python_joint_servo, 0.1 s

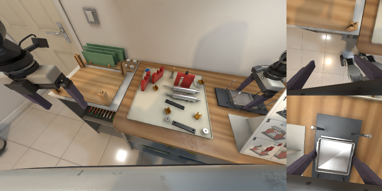R joints 99 68 -118 65 -79 74 -79, 469 -573 32, 0 -2 -100, 96 -27 0, 121. L joints 98 70 -84 126 100 -99 57, 350 290 169, 0 0 -100, 0 -100 0, 128. Torso joints 393. Base. Camera 144 -1 494, 61 -1 -80, -2 -100 0
right.servo_j([1.734, 1.184, -2.063, 1.132, -1.381, 1.290, -1.387])
right.gripper.move(0.121)
left.servo_j([1.710, 1.229, -1.468, 2.201, 1.749, -1.731, 0.989])
left.gripper.move(0.128)
torso.move(0.393)
base.move(0.000, 0.000, 0.000)

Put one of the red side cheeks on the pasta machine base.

right.servo_j([1.742, 1.187, -2.061, 1.135, -1.384, 1.300, -1.385])
